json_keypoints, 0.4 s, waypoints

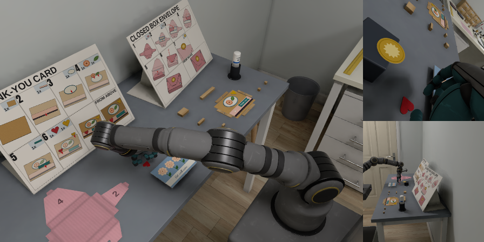R 505 149 25, 0 0 -100, -34 -94 0, 15, tips 14 20 90, 14 59 91, 5 37 62. Base. Camera 46 544 765, 45 -57 -69, -78 -62 0
{"arm": {"points": [505.3, 149.3, 145.1, 511.1, 165.5, 25.1, 499.3, 132.5, 25.2], "thumb": [14.4, 20.1, 90.3], "index": [14.1, 58.7, 91.1], "middle": [4.6, 36.7, 62.4]}, "base": [0.0, 0.0, 0.000]}

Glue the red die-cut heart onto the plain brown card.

{"arm": {"points": [510.9, 146.6, 115.3, 516.9, 163.6, -4.6, 505.2, 130.2, -4.7], "thumb": [13.6, 19.6, 91.2], "index": [13.7, 58.7, 91.0], "middle": [4.6, 36.7, 62.5]}, "base": [0.0, 0.1, 0.000]}
